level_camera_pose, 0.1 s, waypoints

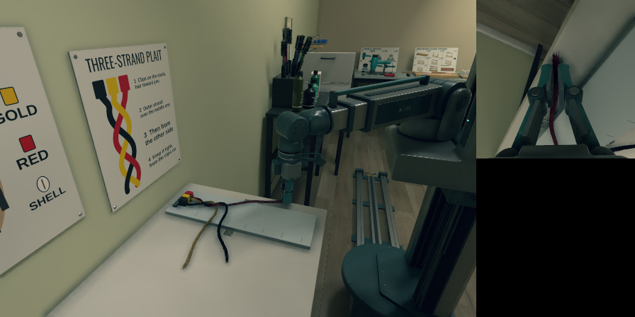R 138 467 690, 0 100 0, 14 0 -99, 5. Base. Camera 1271, -1 43 90, 100 2 0
R534617422500600500514500401005 B500500500

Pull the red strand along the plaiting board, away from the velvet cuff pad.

R534619422500600500514500401000
